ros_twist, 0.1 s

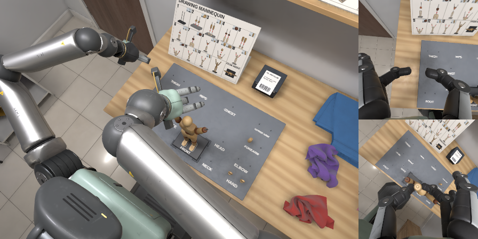R 430 36 448, 42 12 -90, 68 -69 23, 11, tips 0 -16 144, 23 78 145, 0 13 146, -23 77 145. L 596 343 263, 50 0 -87, 0 -100 0, 26, tips 0 23 129, 23 -100 132, 0 -21 131, -23 -103 129. Base. Camera 256 -161 1049, 22 25 -94, 55 -83 -9

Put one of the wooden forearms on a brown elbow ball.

right_twist: {linear: {x: -0.067, y: 0.110, z: 0.019}, angular: {x: -0.12, y: 0.01, z: 0.18}}
right_gripper: {position: 0.000}
right_thumb: {thumb_x: 0.000, thumb_y: 0.000, thumb_z: 0.000}
right_index: {index_x: 0.000, index_y: 0.000, index_z: 0.000}
right_middle: {middle_x: 0.000, middle_y: 0.000, middle_z: 0.000}
right_ring: {ring_x: 0.000, ring_y: 0.000, ring_z: 0.000}
left_twist: {linear: {x: 0.000, y: 0.000, z: 0.000}, angular: {x: 0.00, y: 0.00, z: 0.00}}
left_gripper: {position: 0.027}
left_thumb: {thumb_x: 0.000, thumb_y: 0.000, thumb_z: 0.000}
left_index: {index_x: 0.000, index_y: 0.000, index_z: 0.000}
left_middle: {middle_x: 0.000, middle_y: 0.000, middle_z: 0.000}
left_ring: {ring_x: 0.000, ring_y: 0.000, ring_z: 0.000}
cmd_vel: {linear: {x: 0.000, y: 0.000}, angular: {z: 0.00}}
